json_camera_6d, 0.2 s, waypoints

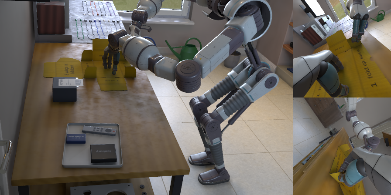R -122 -266 2178, -52 82 22, 17 36 -92, 0, tips 22 47 153, 29 65 154, 6 68 154. L -200 -163 2038, -10 87 48, 46 47 -75, 61, tips 21 -18 153, 30 -98 155, 6 -99 155. Base. Camera 1633, 9 -87 -48
{"right": {"position": [-0.122, -0.266, 2.178], "rotation": [0.835, 0.446, 0.323, 0.166, 0.356, -0.920], "gripper": 0.000, "thumb": [0.022, 0.047, 0.153], "index": [0.029, 0.065, 0.154], "middle": [0.006, 0.068, 0.154]}, "left": {"position": [-0.200, -0.163, 2.038], "rotation": [0.880, -0.148, 0.451, 0.464, 0.466, -0.753], "gripper": 0.061, "thumb": [0.021, -0.018, 0.153], "index": [0.030, -0.098, 0.155], "middle": [0.006, -0.099, 0.155]}, "base": [0.000, 0.000, 0.000]}

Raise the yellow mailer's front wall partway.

{"right": {"position": [-0.123, -0.265, 2.178], "rotation": [0.836, 0.444, 0.322, 0.165, 0.356, -0.920], "gripper": 0.000, "thumb": [0.023, 0.059, 0.149], "index": [0.029, 0.060, 0.152], "middle": [0.006, 0.065, 0.153]}, "left": {"position": [-0.200, -0.148, 2.045], "rotation": [0.881, -0.148, 0.450, 0.464, 0.465, -0.754], "gripper": 0.059, "thumb": [0.021, -0.018, 0.154], "index": [0.030, -0.097, 0.154], "middle": [0.006, -0.099, 0.155]}, "base": [0.000, 0.000, 0.000]}
